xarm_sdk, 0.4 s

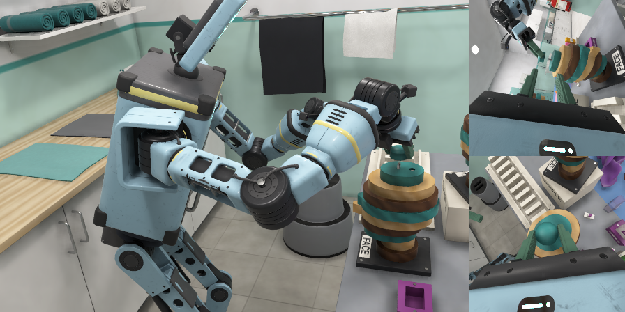R 618 -210 296, 37 44 -82, 76 -65 0, 43. L 531 -22 275, 32 -95 0, 0 0 -100, 37. Base. Camera 341 -1202 765, -11 90 -42, 99 7 -10
right.set_servo_cartesian([617.6, -210.1, 296.1, -179.7, -35.4, 49.5])
right.set_gripper_position(331)
left.set_servo_cartesian([531.2, -21.7, 274.9, -90.2, -0.1, -161.1])
left.set_gripper_position(282)
base.move(0.0, 0.0, 0.0)

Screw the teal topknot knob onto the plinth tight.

right.set_servo_cartesian([617.6, -210.0, 290.9, -180.3, -35.3, 49.9])
right.set_gripper_position(248)
left.set_servo_cartesian([531.0, -21.7, 275.0, -90.2, 0.0, -161.1])
